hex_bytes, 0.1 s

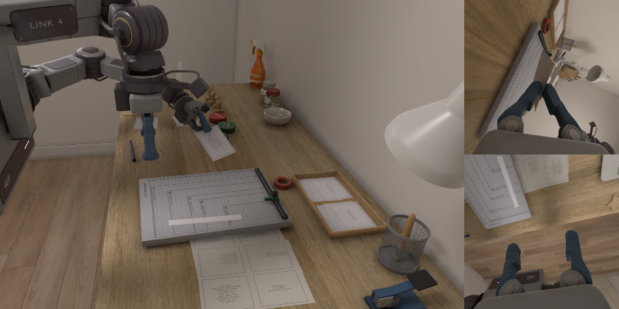R -126 274 525, 0 100 0, 25 0 -97, 72. L -57 443 932, 63 42 -65, 30 -91 -30, 1. Base. Camera 1317, 2 49 87, 100 -5 0

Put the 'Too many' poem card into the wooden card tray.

8008008008008008000008388137F78058727C8FFF800800800
